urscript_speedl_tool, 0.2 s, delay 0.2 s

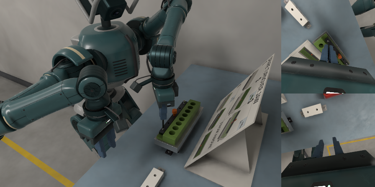R -120 433 395, 0 100 0, -55 0 -84, 30. L 45 442 536, 0 100 2, -12 -2 99, 5. Base. Camera 586, -4 55 83, 100 6 0

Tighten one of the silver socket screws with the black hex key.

speedl(in_tool([0.000, 0.000, 0.000, 0.00, 0.00, 0.00]), a=5) # right
rq_move(185) # right
speedl(in_tool([0.000, 0.000, 0.000, 0.00, 0.00, 0.00]), a=5) # left
rq_move(255) # left
set_base([0.000, 0.000, 0.00])
